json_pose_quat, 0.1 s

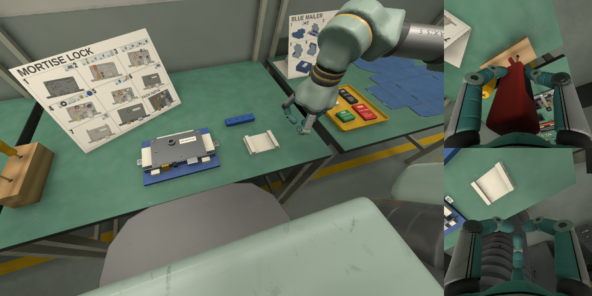R 347 -328 170, 0 0 -100, -86 -50 0, 15, tips 0 -15 132, 14 8 132, -13 8 133. L 467 508 201, 1 -1 -100, -100 1 -1, 39, tips 0 22 145, 24 -15 146, -27 -17 146. Base. Camera 94 -20 536, 54 -17 -82, -29 -96 0
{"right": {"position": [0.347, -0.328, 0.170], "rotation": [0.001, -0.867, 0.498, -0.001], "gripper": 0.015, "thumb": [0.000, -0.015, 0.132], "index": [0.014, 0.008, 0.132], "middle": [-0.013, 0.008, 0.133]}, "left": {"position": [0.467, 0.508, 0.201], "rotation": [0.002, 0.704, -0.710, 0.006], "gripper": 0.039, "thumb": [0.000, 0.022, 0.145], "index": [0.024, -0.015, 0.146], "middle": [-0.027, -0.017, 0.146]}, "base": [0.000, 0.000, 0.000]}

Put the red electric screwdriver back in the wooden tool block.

{"right": {"index": [0.014, 0.008, 0.133], "middle": [-0.014, 0.008, 0.133]}, "left": {"position": [0.467, 0.508, 0.179], "rotation": [0.002, 0.704, -0.710, 0.007], "gripper": 0.023, "thumb": [-0.001, 0.009, 0.139], "index": [-0.019, -0.002, 0.118], "middle": [0.016, -0.003, 0.120]}}
